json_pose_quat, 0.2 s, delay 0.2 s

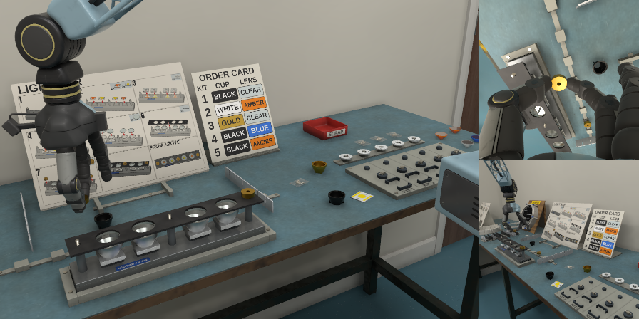R 525 705 930, 0 1 -100, 97 -23 -1, 19, tips 0 -23 175, 30 98 175, 0 20 177, -30 94 176. Base. Camera -289 663 1308, 88 -28 -39, -32 -95 -4
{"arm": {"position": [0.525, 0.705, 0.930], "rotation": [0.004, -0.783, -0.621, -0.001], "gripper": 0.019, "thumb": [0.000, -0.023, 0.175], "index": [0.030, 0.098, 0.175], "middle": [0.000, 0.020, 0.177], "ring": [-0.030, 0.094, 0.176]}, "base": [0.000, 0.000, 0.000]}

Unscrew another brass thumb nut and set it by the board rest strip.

{"arm": {"position": [0.539, 0.703, 0.923], "rotation": [0.004, -0.954, -0.300, -0.001], "gripper": 0.005, "thumb": [0.000, -0.011, 0.171], "middle": [0.000, 0.002, 0.170]}}
